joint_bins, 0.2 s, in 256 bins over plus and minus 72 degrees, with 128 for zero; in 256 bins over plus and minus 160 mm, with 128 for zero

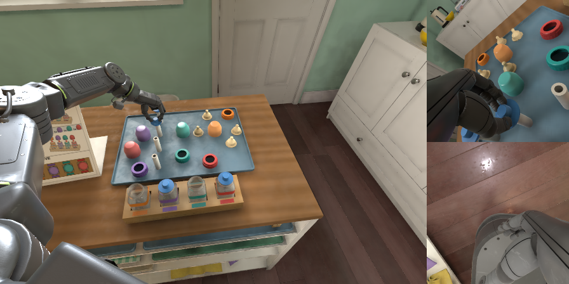R joints 0 27 -72 35 -27 11 -128, 181 -241 402, 47 68 -56, -40 -40 -83, 81, tips 13 -10 103, 18 89 104, 3 90 105, -11 90 102, -24 88 86. L joints 80 58 -101 51 136 -56 -75, 578 441 855, 0 0 -100, -65 76 0, 16, tips 13 -24 104, 20 -53 105, 5 -51 105, -8 -34 55, -18 -33 50. Torso joints 697. Base. Head 22 48. Camera 125 31 1365, 62 25 -74, 38 -93 0

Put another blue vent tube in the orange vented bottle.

128 128 128 128 128 128 128 255 128 128 128 128 128 128 128 128 128 128 128 128 128 128 128 128 128 128 128 128 128 128 40 128 130 128 128 131 128 128 126 127 128 128 128 128 128 128 128 128 128 128 128 128
